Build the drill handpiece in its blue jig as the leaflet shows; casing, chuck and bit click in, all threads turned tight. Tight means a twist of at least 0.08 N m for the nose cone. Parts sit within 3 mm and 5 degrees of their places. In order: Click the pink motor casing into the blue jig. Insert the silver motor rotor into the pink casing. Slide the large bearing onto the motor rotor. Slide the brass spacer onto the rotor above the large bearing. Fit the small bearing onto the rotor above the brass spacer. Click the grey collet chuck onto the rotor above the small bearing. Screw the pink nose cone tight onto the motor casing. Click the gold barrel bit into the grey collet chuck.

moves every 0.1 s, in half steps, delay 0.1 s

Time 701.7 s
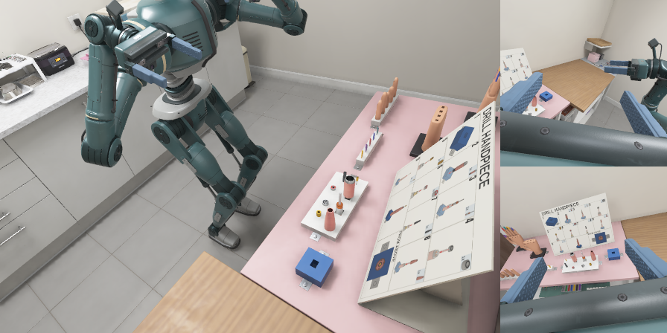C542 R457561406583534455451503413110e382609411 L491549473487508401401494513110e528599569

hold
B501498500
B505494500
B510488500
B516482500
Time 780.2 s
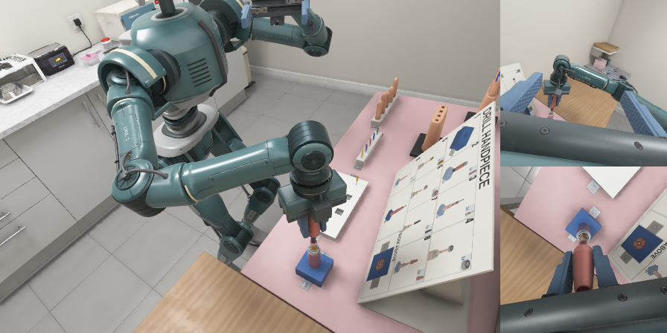C542 R513629345500600499595500532027e439588347 L505549416487508401401494513110e541599513

R500556500498500499500
R500546500
R500532500
R500518500
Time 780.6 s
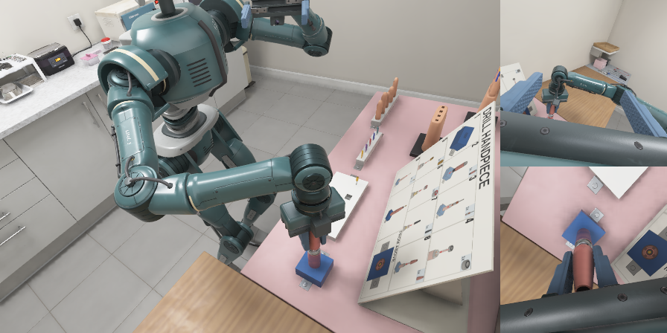C542 R513640346500600499595500532027e438592348 L505549416487508401401494513110e541599513

R500508500
hold
R500500500
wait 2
R500500500502500501500
R500502500
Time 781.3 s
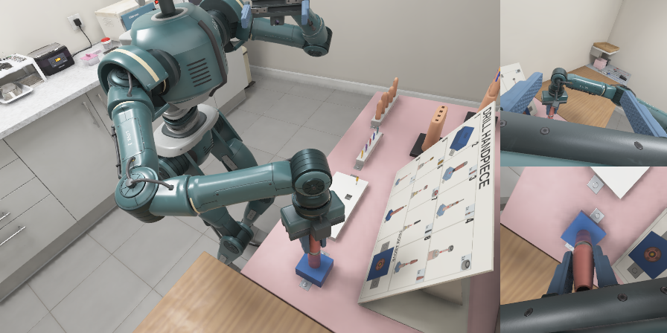C542 R513642346500600499595500532027e438593348 L505549416487508401401494513110e541599513

R500506500
R500510500
R500512500
R500510500
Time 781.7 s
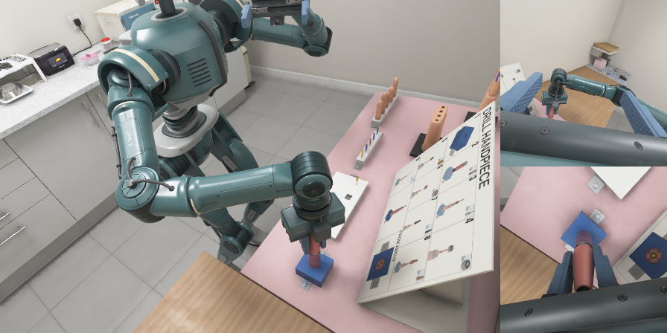C542 R513643346500600500595500532027e438593348 L505549416487508401401494513110e541599513

hold
hold
R500506500500544500500
R500506500500588500500
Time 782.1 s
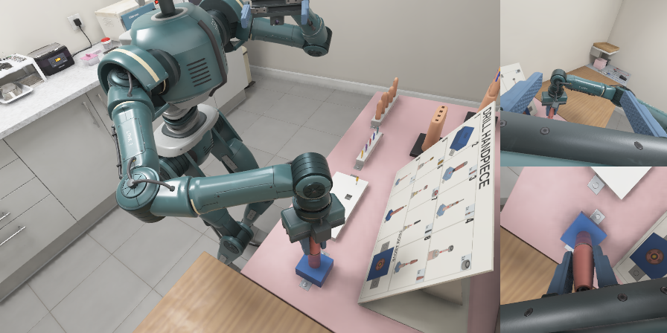C542 R513643346500600500596500529027e438594348 L505549416487508401401494513110e541599513

R500506500500606500500
R500506500500606500500
R500506500500608500500
R500506500500608500500
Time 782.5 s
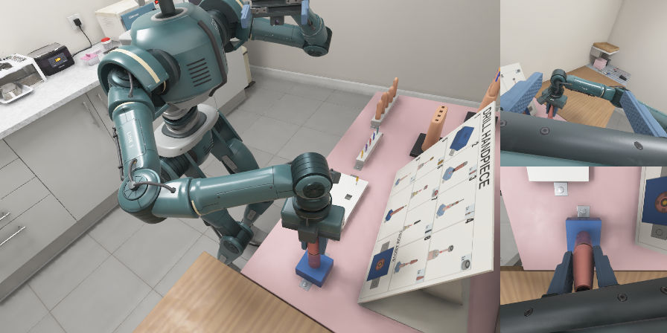C542 R513643346500600500589500454027e438595349 L505549416487508401401494513110e541599513

R500506500500608500500
R500506500500608500500
R500506500500608500500
R500506500500606500500
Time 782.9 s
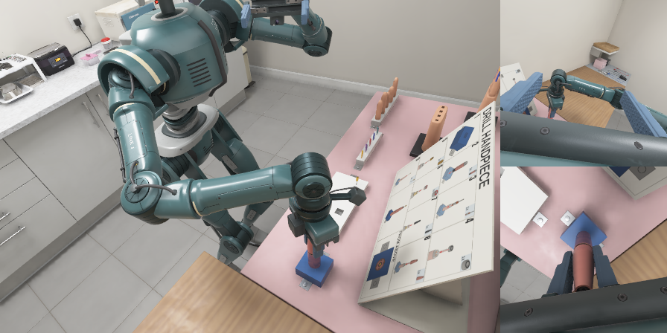C542 R513643346500600499529500404027e438597349 L505549416487508401401494513110e541599513

R500506500500606500500
R500506500500608500500
R500506500500608500500e505520508
R500506500500608500500
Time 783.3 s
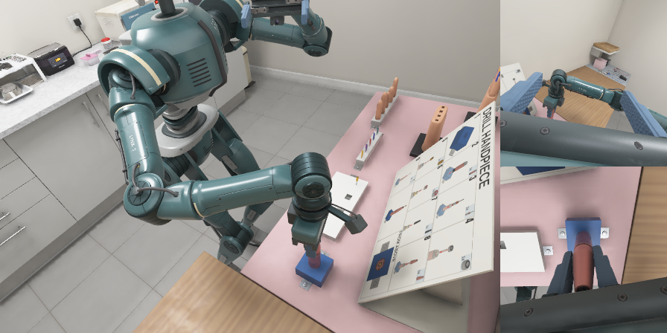C542 R513643346500600500452499412027e438599350 L505549416487508401401494513110e541599513

R500506500500608500500
R501506498500608500500
R501506498500610500500
R501506498500608500500
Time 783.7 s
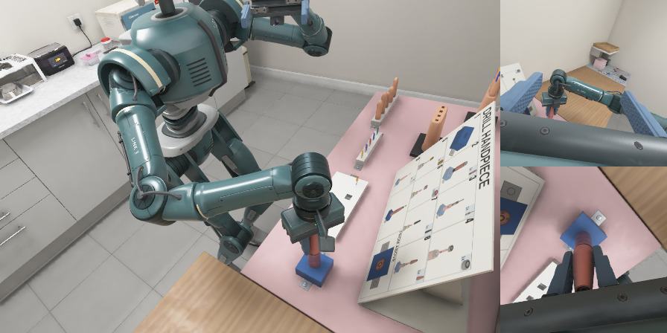C542 R513643346500600500404500473027e439602352 L505549416487508401401494513110e541599513

R501506498500606500500
R501506498500608500500
R501506498500610500500e500508504
R499506497500610500500
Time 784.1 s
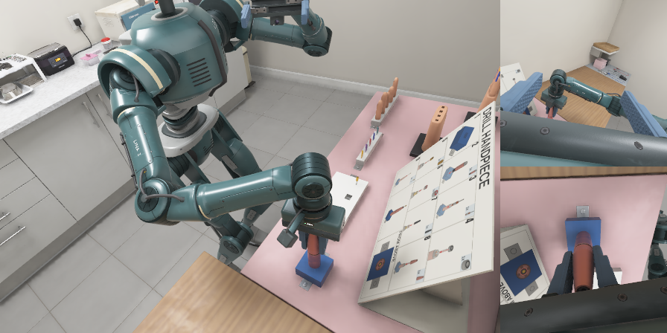C542 R514643346500600500413500550027e440605353 L505549416487508401401494513110e541599513

R499506497500608500500
R499506497500600500500
R499506497500564500500
R499506497499524502500
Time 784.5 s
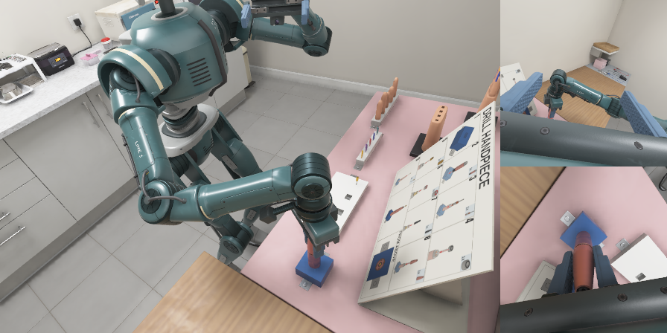C542 R514643346500600500469500595027e441607354 L505549416487508401401494513110e541599513

hold
hold
R498506499500500500510
R498506499500500500508
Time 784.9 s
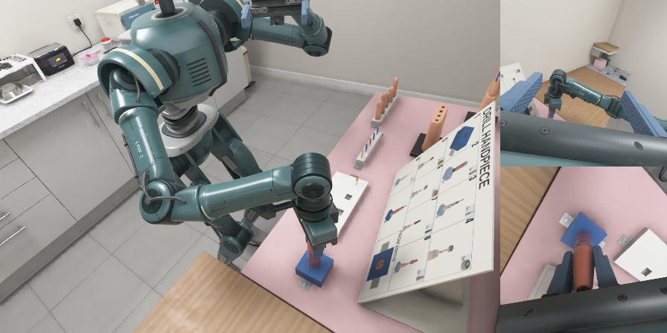C542 R514643346500600500473500596027e441607355 L505549416487508401401494513110e541599513

hold
hold
R500500500500476500500
R500500500500434500500
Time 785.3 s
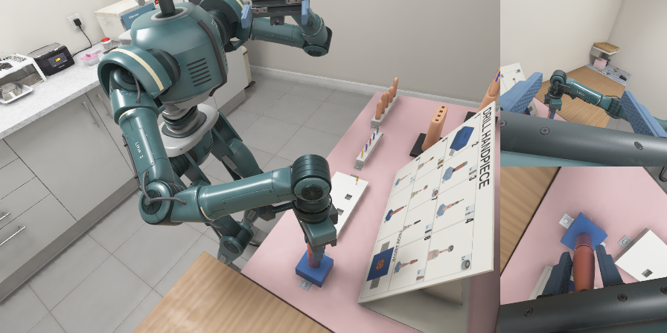C542 R513644346500600500471500596035e440608355 L505549416487508401401494513110e541599513

R500498500500404500500
R500498500498394499500
R500498500498392499500
R500500500500392500500
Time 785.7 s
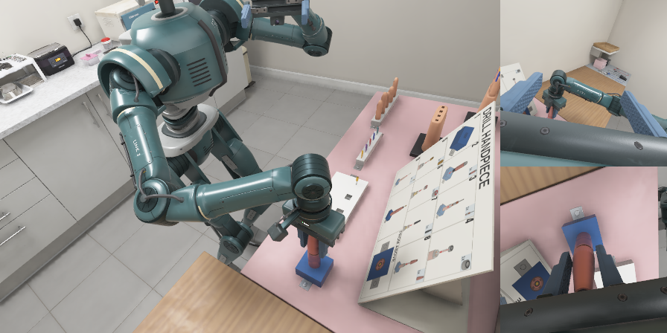C542 R513644346500600499416500555035e440605353 L505549416487508401401494513110e541599513

R502498501500392500500
R500500500500392500500
R500500500500392500500
R500498500500392500500
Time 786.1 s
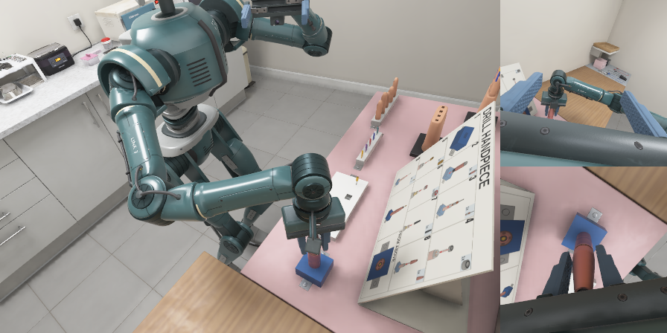C542 R513644346500600499403500477035e439601351 L505549416487508401401494513110e541599513

R500498500500394500500
R500498500500394500500
R500500500500392500500
R500500500500390500500
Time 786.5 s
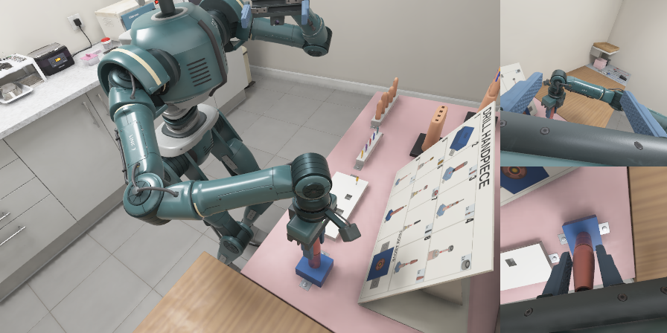C542 R513644346500600499448499414035e438598350 L505549416487508401401494513110e541599513

R500500500500392500500
R498500499500392500500
R500498500500392500500
R500500500500392500500
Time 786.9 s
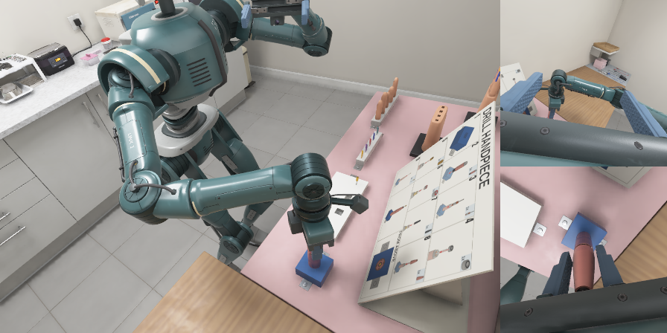C542 R513644346500600499527500404035e438596349 L505549416487508401401494513110e541599513

R501500498500392500500
R501498498500392500500
R500498500500394500500
R500500500500392500500
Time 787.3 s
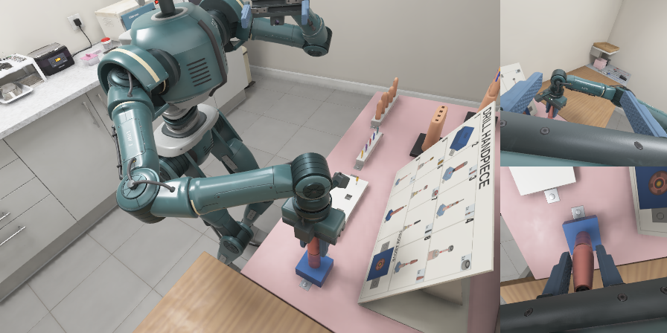C542 R513643346500600499588500452035e438594348 L505549416487508401401494513110e541599513

R500500500500392500500
R500500500500392500500
R500500500500392500500
R500500500500392500500
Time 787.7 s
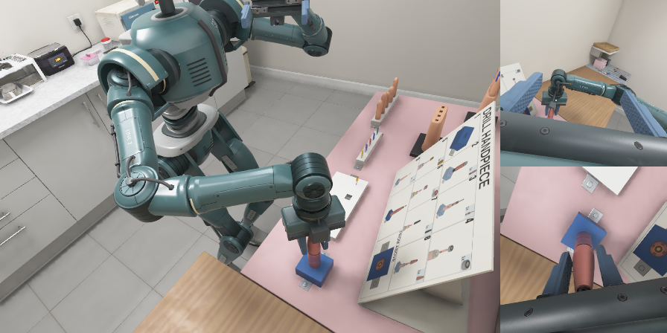C542 R513643346500600500595500531035e437592348 L505549416487508401401494513110e541599513

R503498499500416500500
R500500500500458500500
R500500500
hold
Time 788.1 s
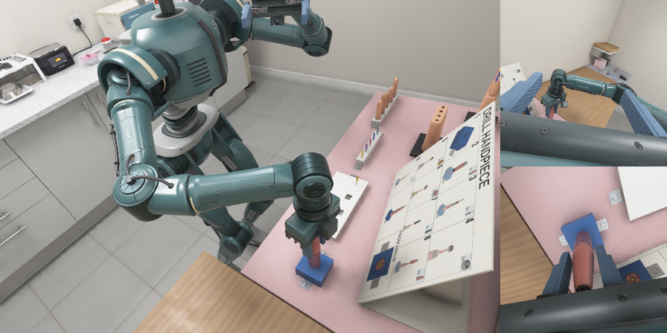C542 R513643346500600500570500572035e438591348 L505549416487508401401494513110e541599513

R500500500500502500465
hold
hold
hold
hold
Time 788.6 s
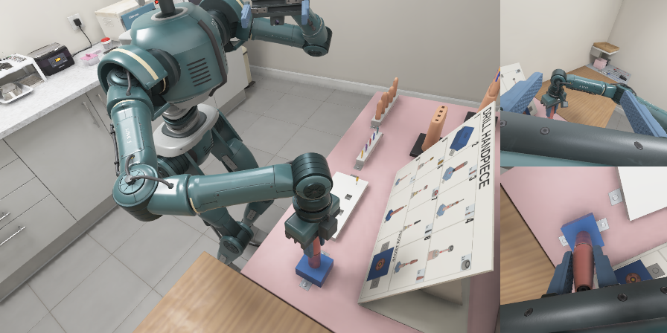C542 R513643346500600500570500571027e438591348 L505549416487508401401494513110e541599513

hold
R500500500500524500500
R500500500500566500500
R500500500500596500500
R500500500500606500500
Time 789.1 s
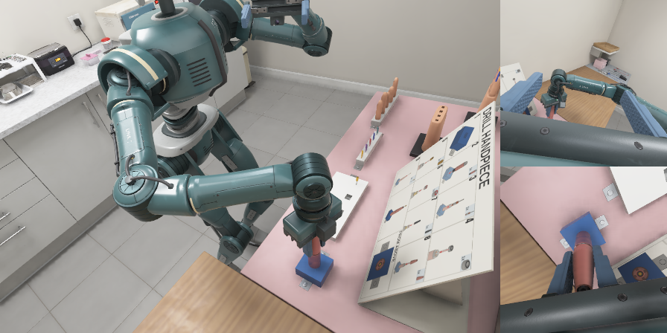C542 R513643346500600500585500553027e438591348 L505549416487508401401494513110e541599513

R500500500500608500500
R500500500500608500500
R500500500500608500500
R500500500500608500500
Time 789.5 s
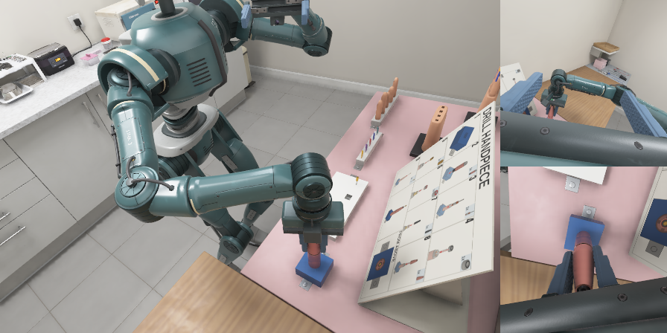C542 R513643346500600499597500477027e438593348 L505549416487508401401494513110e541599513

R500500500500608500500
R500500500500608500500
R500500500500608500500
R502500501500608500500e502514505
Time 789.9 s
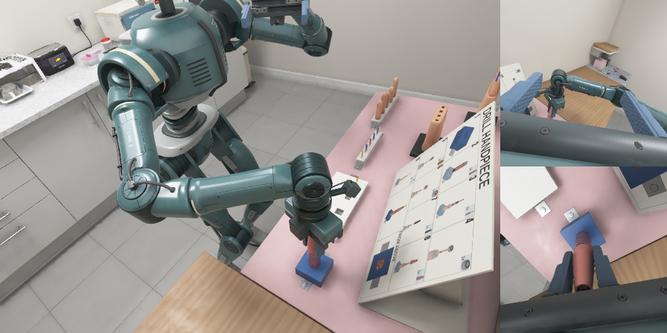C542 R513643346500600499551500414027e438595349 L505549416487508401401494513110e541599513

R502500501500608500500
R502500501500608500500
R502500501500608500500
R500502500500608500500
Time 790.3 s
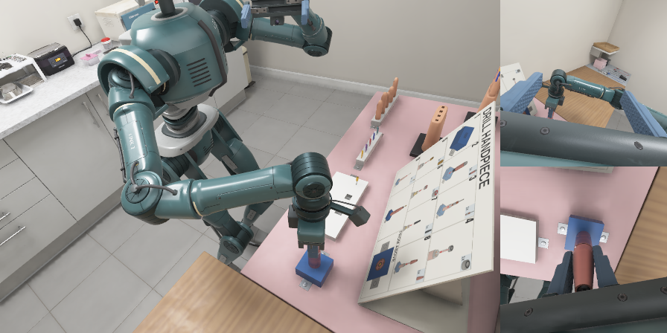C542 R513643346499600499473499404027e438597350 L505549416487508401401494513110e541599513

R500502500500608500500
R501502498500608500500
R501502498500608500500
R501502498498608499500
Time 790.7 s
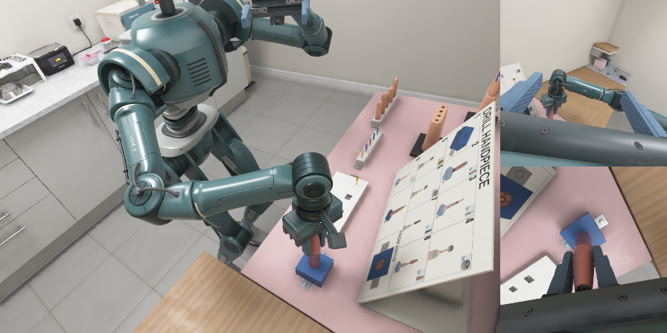C542 R513643346499600500412499453027e439599350 L505549416487508401401494513110e541599513

R501502498498608499500e503518508
R501502498500608500500
R501502498500608500500
R501502498498608499500
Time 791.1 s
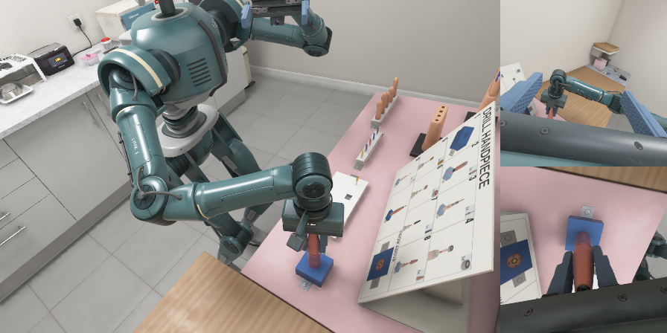C542 R514643346499600500405500531027e439603352 L505549416487508401401494513110e541599513

R499502497498608499500
R499502497500608500500
R499502497500584500500
R499502497498540499500
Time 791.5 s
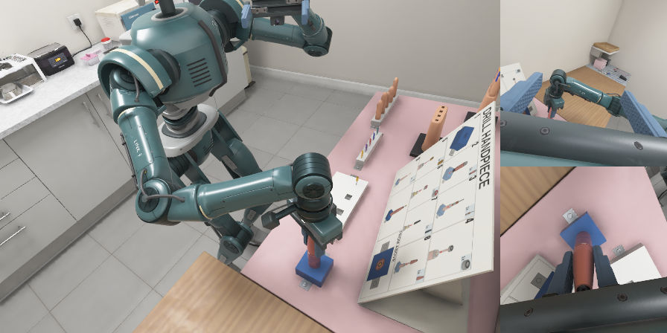C542 R514643346500600500457500590027e440605354 L505549416487508401401494513110e541599513

hold
hold
R499502497500500500510
R499502497500500500508
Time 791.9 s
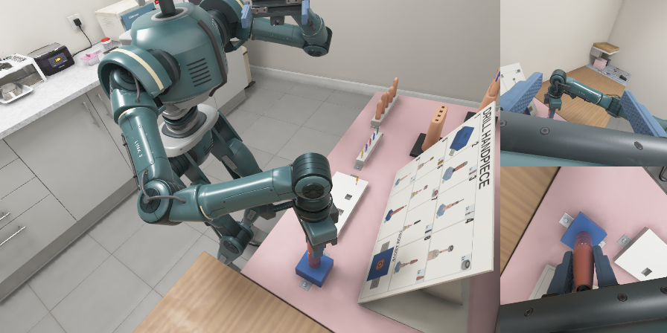C542 R514643346500600500473500596027e440606354 L505549416487508401401494513110e541599513

hold
hold
R499500502498492499500
R499500502500456500500
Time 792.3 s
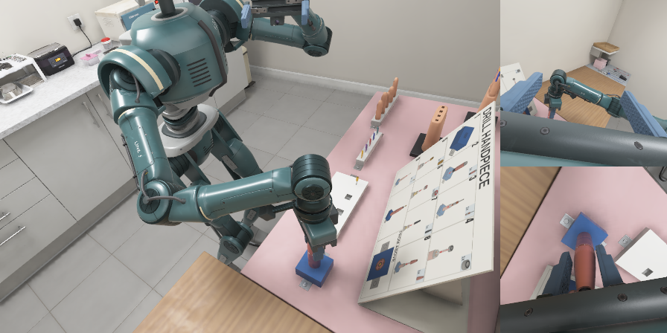C542 R513644345500600500474500596035e440606354 L505549416487508401401494513110e541599512

R500498500500414500500
R502498501500394500500
R502500501500392500500
R500500500500392500500
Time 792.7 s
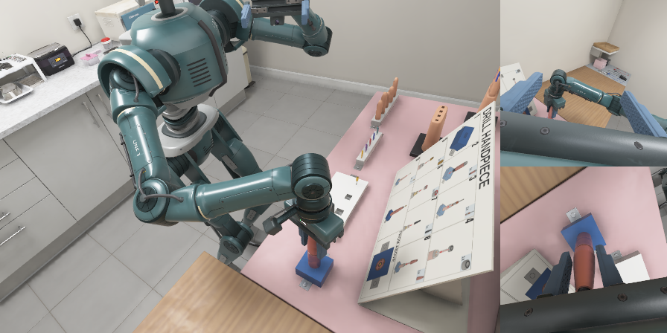C542 R513644346500600499429500570035e440604353 L505549416487508401401494513110e541599513

R500500500500392500500
R500498500500392500500
R500498500500394500500
R500500500500392500500
